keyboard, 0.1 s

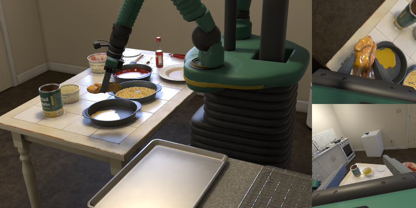R -40 364 2034, -97 24 -4, -2 8 100, 110. L -248 657 1592, -37 93 1, 0 -1 100, 50. Camera 876, -2 42 91, 100 5 0

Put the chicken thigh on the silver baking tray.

L> a2 r6 s24 q3 x4
